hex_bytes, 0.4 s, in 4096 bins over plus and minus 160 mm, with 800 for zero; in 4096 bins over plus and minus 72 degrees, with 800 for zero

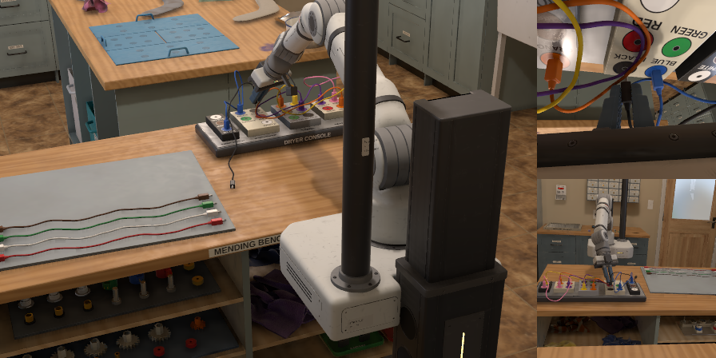R -54 838 2249, -42 79 46, -75 -1 -66, 11. Base. Camera 937, -1 44 90, 100 2 0

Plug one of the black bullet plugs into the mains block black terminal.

8287F8836800800800FF8800800800
